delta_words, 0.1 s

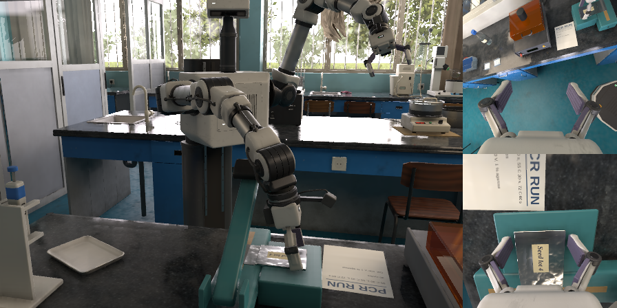R 146 424 781, 25 97 -5, -21 0 -98, 96. L 478 34 1213, 4 73 -68, -87 36 34, 96. Camera 484, 0 24 97, 100 0 0

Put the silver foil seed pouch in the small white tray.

R right 0 close 15 L right 0
